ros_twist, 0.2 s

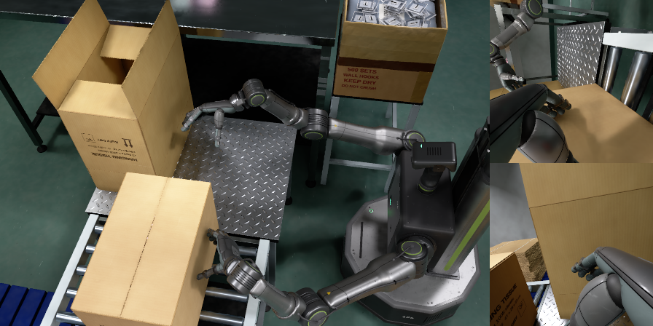R 881 36 902, 31 65 -69, 95 -27 18, 114, tips 18 -13 147, 25 124 148, 5 125 149, -15 125 145, -33 123 122. L 767 450 792, 79 -2 -62, 11 99 11, 114, tips 20 13 147, 25 -124 148, 5 -125 149, -14 -127 144, -33 -123 122. Camera 463 1088 2172, 15 -59 -79, -98 -19 -4

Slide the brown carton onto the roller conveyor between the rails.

right_twist: {linear: {x: 0.000, y: 0.000, z: 0.000}, angular: {x: 0.00, y: 0.00, z: 0.00}}
right_gripper: {position: 0.114}
right_thumb: {thumb_x: 0.000, thumb_y: 0.000, thumb_z: 0.000}
right_index: {index_x: 0.000, index_y: 0.000, index_z: 0.000}
right_middle: {middle_x: 0.000, middle_y: 0.000, middle_z: 0.000}
right_ring: {ring_x: 0.000, ring_y: 0.000, ring_z: 0.000}
right_little: {little_x: 0.000, little_y: 0.000, little_z: 0.000}
left_twist: {linear: {x: 0.072, y: 0.044, z: 0.006}, angular: {x: -0.08, y: -0.09, z: 0.01}}
left_gripper: {position: 0.114}
left_thumb: {thumb_x: 0.000, thumb_y: 0.000, thumb_z: 0.000}
left_index: {index_x: 0.000, index_y: 0.000, index_z: 0.000}
left_middle: {middle_x: 0.000, middle_y: 0.000, middle_z: 0.000}
left_ring: {ring_x: -0.004, ring_y: 0.005, ring_z: -0.002}
left_little: {little_x: 0.000, little_y: 0.000, little_z: 0.000}
